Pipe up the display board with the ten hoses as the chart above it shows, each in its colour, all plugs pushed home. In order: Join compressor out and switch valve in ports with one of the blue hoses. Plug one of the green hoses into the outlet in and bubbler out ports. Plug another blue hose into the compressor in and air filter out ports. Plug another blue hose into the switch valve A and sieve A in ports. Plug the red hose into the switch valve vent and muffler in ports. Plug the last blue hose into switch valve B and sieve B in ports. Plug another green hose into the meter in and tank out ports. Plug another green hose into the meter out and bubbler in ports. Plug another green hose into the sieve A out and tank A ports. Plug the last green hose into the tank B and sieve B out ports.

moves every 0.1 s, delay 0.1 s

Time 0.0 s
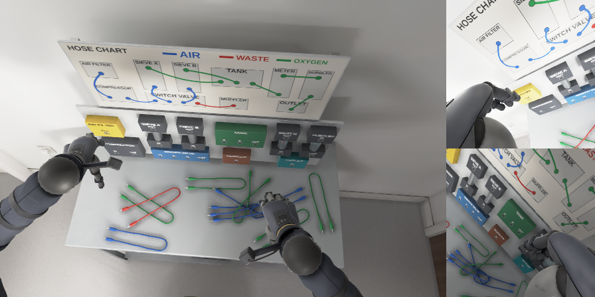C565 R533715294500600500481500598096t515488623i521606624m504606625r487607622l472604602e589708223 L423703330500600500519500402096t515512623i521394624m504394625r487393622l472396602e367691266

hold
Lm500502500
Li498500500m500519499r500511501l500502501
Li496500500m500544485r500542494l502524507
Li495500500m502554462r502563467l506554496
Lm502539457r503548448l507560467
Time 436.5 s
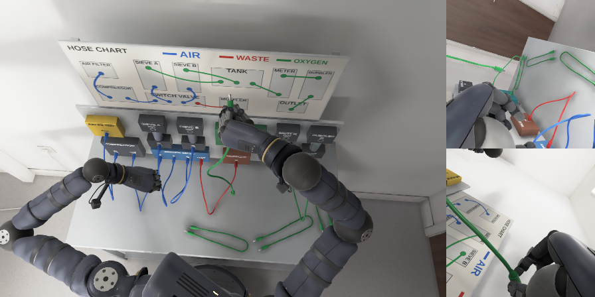C565 R509664348484519597401501484001t516536624i516559626m507545562r490544555l478542551e586713294 L443771341516590540407500536018t515477625i515429625m506457574r490459566l479461560e351749292

hold
hold
hold
hold
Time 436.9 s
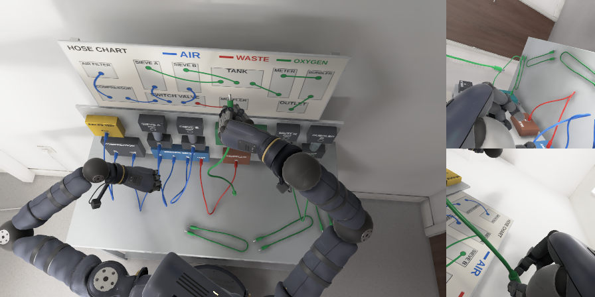C565 R509664348484519597401501484001t516536624i516559626m507545562r490544555l478542551e586713294 L443771341516590540407500536018t515477625i515429625m506457574r490459566l479461560e351749292

hold
hold
hold
hold
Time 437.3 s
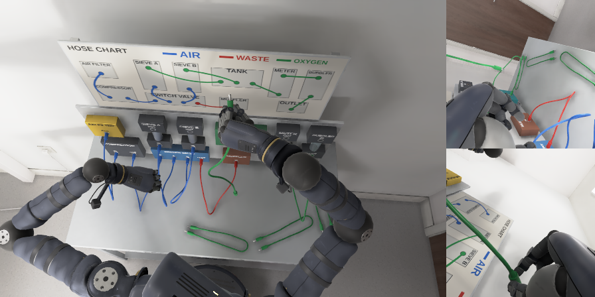C565 R509664348484519597401501484001t516536624i516559626m507545562r490544555l478542551e586713294 L443771341516590540407500536018t515477625i515429625m506457574r490459566l479461560e351749292

hold
hold
hold
hold
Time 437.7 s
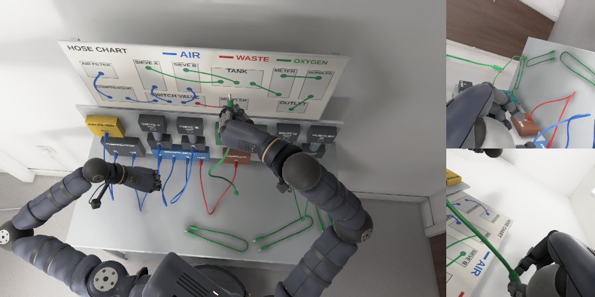C565 R509664348484519597401501484001t516536624i516559626m507545562r490544555l478542551e586713294 L443771341516590540407500536018t515477625i515429625m506457574r490459566l479461560e351749292

hold
Rt499514495i502484494
hold
hold
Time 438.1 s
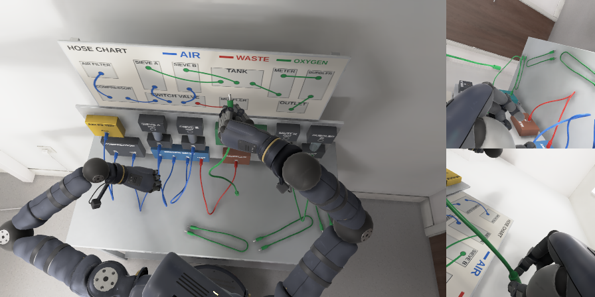C565 R509664348484519597401501484001t516536624i516559626m507545562r490544555l478542551e586713294 L443771341516590540407500536018t515477625i515429625m506457574r490459566l479461560e351749292

hold
hold
hold
hold
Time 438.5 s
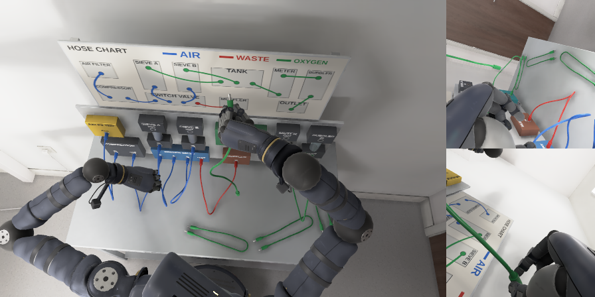C565 R509664348484519597401501484001t515536624i516559626m507545562r490544555l478542551e586713294 L443771341516590540407500536018t515477625i515429625m506457574r490459566l479461560e351749292

hold
hold
hold
hold
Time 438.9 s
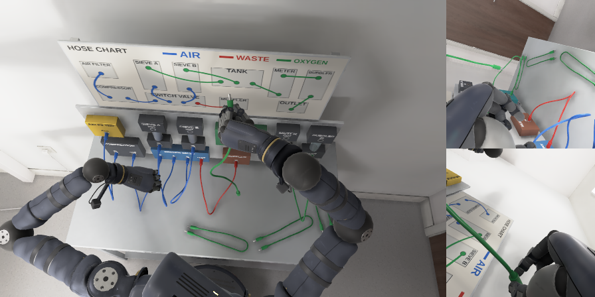C565 R509664348484519597401501484001t515536624i516559626m507545562r490544555l478542551e586713294 L443771341516590540407500536018t515477625i515430625m506457574r490459566l479461560e351749292

hold
Rt502515495 L507500500497499501500t500502500i500499500
L516500501494497502500
L529500504489494503500i500499500
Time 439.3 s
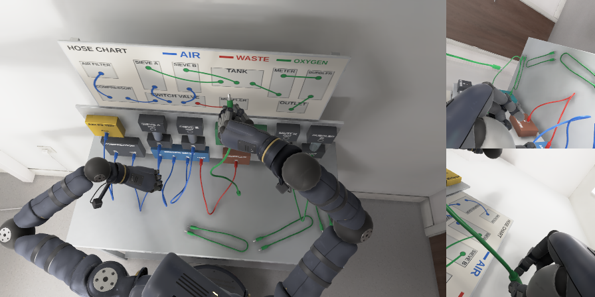C565 R508664347484519597401501484001t515536624i516559626m507545562r490544555l478542551e586713294 L445771340514592537406501535020t515477625i515429625m506457574r490459566l479461560e352749293

L540501505484492504500
L550502507480491504500
L557502507477489504500e550501554
L559502507476488503500e553498547
